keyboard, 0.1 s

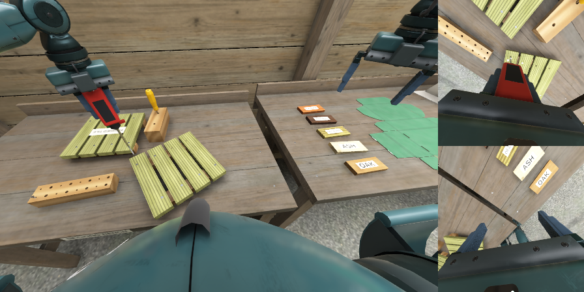R 392 187 364, -1 100 1, 84 1 -54, 110. L -325 240 358, 0 100 -1, 81 1 58, 42. Base. Camera 503, 0 73 68, 100 0 0

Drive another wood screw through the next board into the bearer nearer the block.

L> d21 w10 x10
